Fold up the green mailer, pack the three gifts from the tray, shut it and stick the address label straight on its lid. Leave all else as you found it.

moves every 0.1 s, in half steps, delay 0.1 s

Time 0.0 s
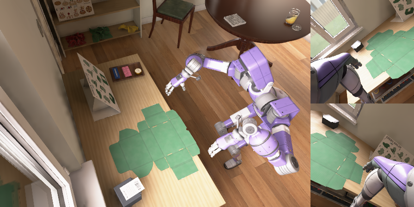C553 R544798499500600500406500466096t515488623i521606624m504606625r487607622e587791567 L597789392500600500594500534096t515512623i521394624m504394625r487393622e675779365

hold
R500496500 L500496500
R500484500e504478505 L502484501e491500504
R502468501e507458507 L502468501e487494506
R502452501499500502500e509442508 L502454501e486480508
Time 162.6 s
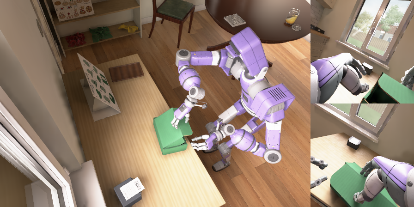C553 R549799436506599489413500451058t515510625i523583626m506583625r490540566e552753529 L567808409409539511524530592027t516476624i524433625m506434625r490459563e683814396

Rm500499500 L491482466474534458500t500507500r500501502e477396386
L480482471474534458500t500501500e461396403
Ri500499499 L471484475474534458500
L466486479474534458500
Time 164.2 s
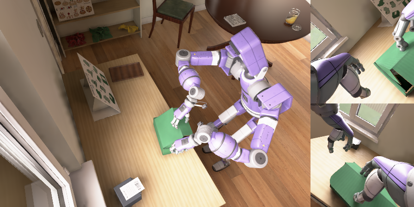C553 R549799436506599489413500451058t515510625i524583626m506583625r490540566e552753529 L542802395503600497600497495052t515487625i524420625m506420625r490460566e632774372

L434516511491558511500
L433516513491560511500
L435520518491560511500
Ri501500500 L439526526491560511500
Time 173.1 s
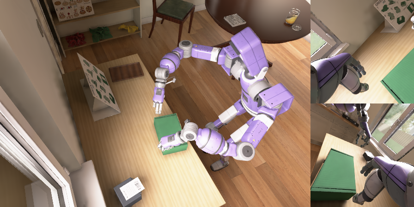C553 R516800466497599483482483403065t515507625i523587626m507586626r490540566e560759560 L526798397500600500600500504025t515473625i523433626m506433625r490460566e619770379

B501500499
B510499493
B523498483
B532498475
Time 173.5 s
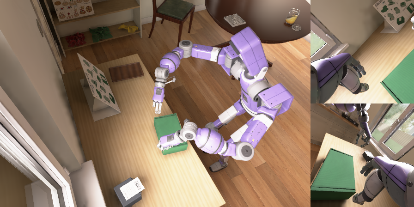C553 R513800468496599483480483404065t515507625i523587626m507586626r490540566e557759561 L521797399499600500600501502025t515473625i523433626m506433625r490460566e613770379

R491506499 B530498476
B518499486
hold
hold
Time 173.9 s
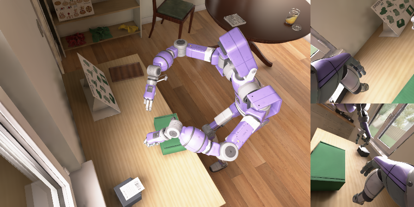C553 R502801472496599483475483405065t515507625i523587626m507586626r490540566e553759563 L507799403501600500600499498025t515473625i523433626m506433625r490460566e600770379

hold
hold
hold
hold
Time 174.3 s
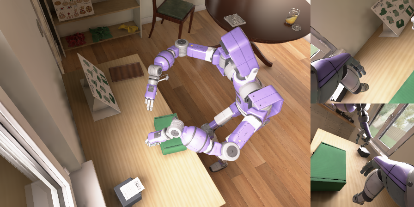C553 R503801472496599483476483405065t515507625i523587626m507586626r490540566e553759563 L508798403500600500600500498025t515473625i523433626m506433625r490460566e601770379

L502500501
hold
hold
hold
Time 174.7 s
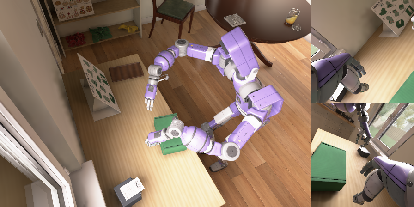C553 R503801472496599483476483405065t515507625i523587626m507586626r490540566e553759563 L508798403500600500600500498025t515473625i523433626m506433625r490460566e601770379

L500508469497492520500
L500518439493482538500
L503524424490478546500
L499522426491480549500
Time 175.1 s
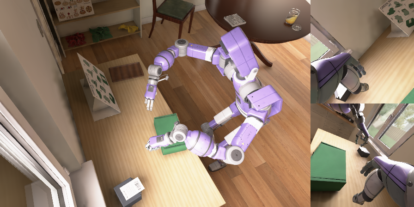C553 R503801472496599483476483405065t515507625i523587626m507586626r490540566e553759563 L508801395484599496598517506025t515473625i523433626m506433625r490460566e607774375

L499524426491480549500
L498524428491480549500
L499526426491478549500
L498526428491480549500
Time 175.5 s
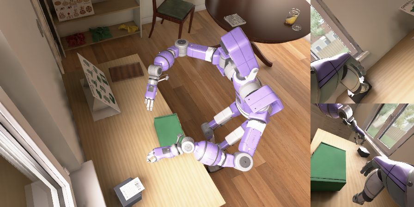C553 R503801472496599483476483405065t515507625i523587626m507586626r490540566e553759563 L506805377449585484583553518025t515473625i523433626m506433625r490460566e623787372

L496526427491480549500
L494526430491480549500
L493530444491480541500
L493532455492482535500
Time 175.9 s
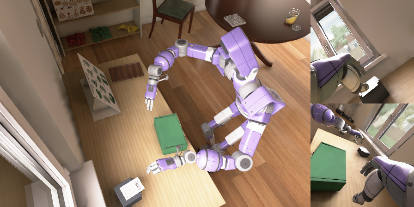C553 R503801472496599483476483405065t515507625i523587626m507586626r490540566e553759563 L504808364429565473561576523025t515473625i523433626m506433625r490460566e628799379

L493530462494484532500e456586650
L491544476494488525500e432568677
L490562494496490514500e411532678
L485566509499494509500e410496644
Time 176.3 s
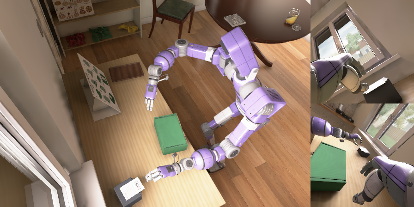C553 R503801472496599484476483405065t515507625i523587626m507586626r490540566e553759563 L502815357421549464543587524025t515473625i523433626m506433625r490460566e621816405

L489544514e440484585
L494516510e474490534
Le494498506
L499498497500498500500
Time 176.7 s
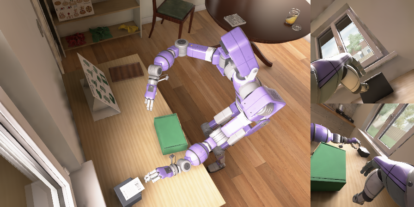C553 R503801472496599483476483405065t515507625i523587626m507586626r490540566e553759563 L500822359420547462540588525025t515473625i523433626m506433625r490460566e609815424

hold
hold
L485502493e487488490
L471502486e471476482
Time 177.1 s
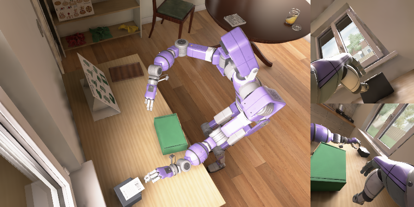C553 R503801472496599483476483405065t515507625i523587626m507586626r490540566e553759563 L500822359420547462540588525025t515473625i523433626m506433625r490460566e608815425

L464502482e461466476
L464504482e463464472
L464502482e465460469
L467504484e466460467
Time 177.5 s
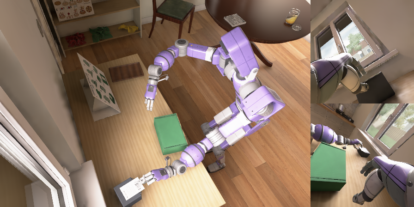C553 R503801472496599483476483405065t515507625i523587626m507586626r490540566e553759563 L493823356420546462539588525025t515473625i523433626m506433625r490460566e601808420

L479502489500498500500e479470477
hold
hold
Lt500495500i500504500m500503500
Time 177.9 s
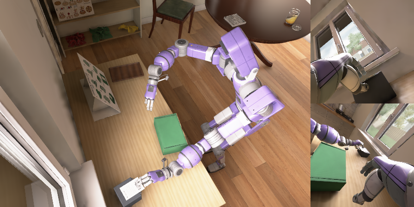C553 R503801472496599483476483405065t515507625i523587626m507586626r490540566e553759563 L489823354420546461539589525025t515473625i523433626m506433625r490460566e597803416

Lt500493500i500506500m500505500
Li500506500m500505500
Lt500494500i500506500m500505500
Lt500495500i500506500m500505500
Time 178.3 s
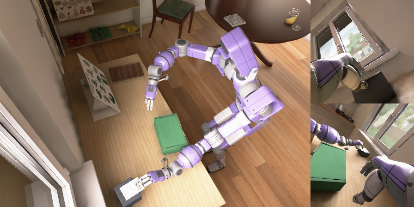C553 R503801472496599483476483405065t515507625i523587626m507586626r490540566e553759563 L489823354421546461539588525012t515466625i523440626m506439626r490460566e597803416

Lt500495500i500507500m500506500
Lt500495500i500507500m500506500
Lt500495500i500506500m500506500
Lt500497500i500504499
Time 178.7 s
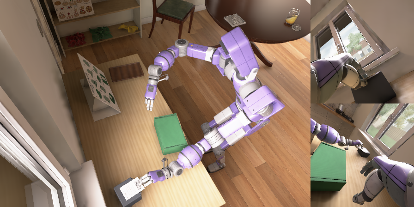C553 R503801472496599483476483405065t515507625i523587626m507586626r490540566e553759563 L489823354420546461539588525002t515462625i524446627m506445626r490460566e597803416

Lt501486494i498509496m500506496r500500499
Lt503472487i496514494m499511493r500500497
Lt505464480i495517491m498515490
L500504500t505466482m498514492r500500497
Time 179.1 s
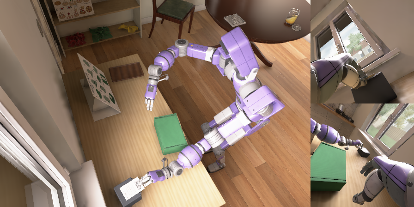C553 R503801472496599483476483405065t515507625i523587626m507586626r490540566e553759563 L489822354420546461539589525000t515459624i524448626m507447624r490460564e597803416

L500504500i495518491r500500497
L502498504t503469483
L504486505r500500497
L507478507
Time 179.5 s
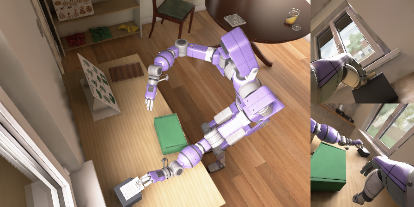C553 R503801472496599484476483405065t515507625i523587626m507586626r490540566e553759563 L489821353420546461539589525000t516457623i525448626m509447624r490460560e597804416

L512468507r500499497
L525442509
L538414514
L542398524t504471484m496515491r500499498
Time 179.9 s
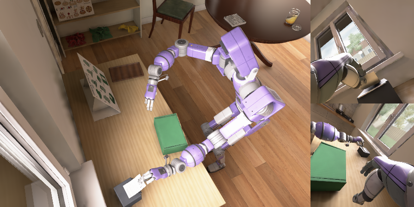C553 R503801472496599483476483405065t515507625i523587626m507586626r490540566e553759563 L493812355421547461539588525000t516457623i525448626m509447625r490459558e603809417

L539402532
L541434559499506502500
L544472584499510502500
L546494600501512503500
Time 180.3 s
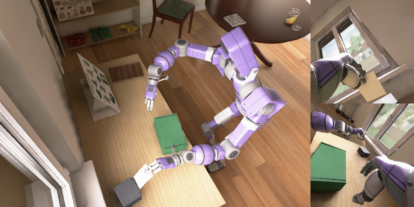C553 R503801472496599483476483405065t515507625i523587626m507586626r490540566e553759563 L503796367419546463540588524000t515457623i524448626m504447625r490458556e623816403

L547496602501512503500
L548500601500512504500
L546500600498512503500
L548500601498512503500
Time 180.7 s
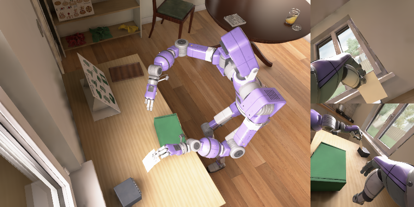C553 R503801472496599483476483405065t515507625i523587626m507586626r490540566e553759563 L512796386416545470540589521000t515457623i524448626m504447625r490458556e631821407

L548498601499512502500
L546500600499510502500e547518539
L548500601501510503500e546514529
L546500600501512503500t506471485i494519491r500499500e544510520
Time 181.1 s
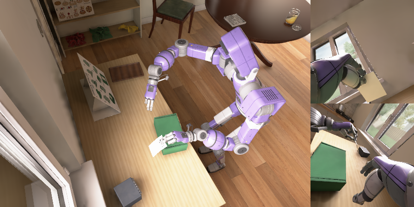C553 R503801472496599483476483405065t515507625i523587626m507586626r490540566e553759563 L523795409413543476540590518000t515457623i524448626m504447625r490458556e644826417

L547502602499512502500e544506513
L546502600498512503500e539504520
L548502601500512504500e539504517
L546500600501512503500e534504521
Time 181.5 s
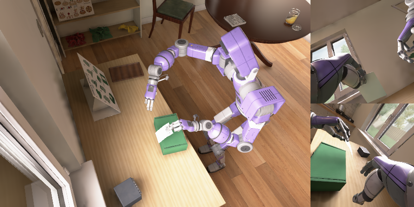C553 R503801472496599483476483405065t515507625i523587626m507586626r490540566e553759563 L532796428411541483539591514000t515457623i524449626m504447625r490457556e650827420

L544500596499512502500e527502514
L527500562e514500504
L511502524
Li494519490
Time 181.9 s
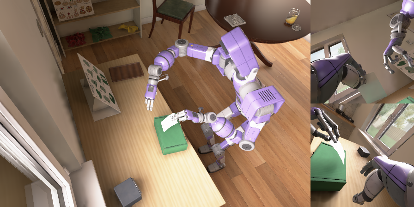C553 R503801472496599483476483405065t515507625i523587626m507586626r490540566e553759563 L539795444409540488539591511000t515457623i524449626m504447625r490457556e656828423

hold
R502500497 L498502499
R512504484507494500500 L493516500504498500500e498500499
R525508468515488498500 L490532501506496501500e498500499
